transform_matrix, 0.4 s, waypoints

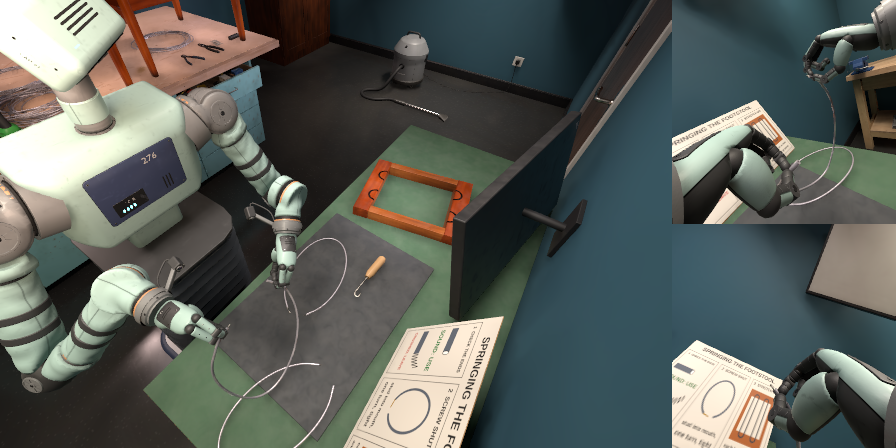R 448 -112 294, 69 33 -64, 71 -17 68, 0, tips 15 32 91, 16 43 92, 5 36 59. L 410 38 213, -2 -52 -85, -85 45 -26, 0, tips 15 -32 91, 16 -43 92, 6 -37 56. Base. Camera 720 -182 834, -37 54 -76, 82 58 1
right matrix: -0.112 0.715 0.690 0.448 0.929 -0.171 0.328 -0.112 0.353 0.678 -0.645 0.294; gripper: 0.000; thumb: 0.015 0.032 0.091; index: 0.016 0.043 0.092; middle: 0.005 0.036 0.059
left matrix: -0.523 -0.852 -0.017 0.410 -0.721 0.453 -0.524 0.038 0.454 -0.262 -0.852 0.213; gripper: 0.000; thumb: 0.015 -0.032 0.091; index: 0.016 -0.043 0.092; middle: 0.006 -0.037 0.056
base: 0.000 0.000 0.000

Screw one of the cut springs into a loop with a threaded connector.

right matrix: -0.080 0.772 0.631 0.449 0.908 -0.204 0.366 -0.097 0.411 0.602 -0.684 0.304; thumb: 0.015 0.037 0.087; index: 0.017 0.039 0.090; middle: 0.005 0.036 0.058
left matrix: -0.406 -0.896 0.179 0.426 -0.771 0.230 -0.594 0.050 0.491 -0.379 -0.784 0.243; gripper: 0.001; thumb: 0.016 -0.047 0.082; index: 0.019 -0.029 0.081; middle: 0.006 -0.038 0.054
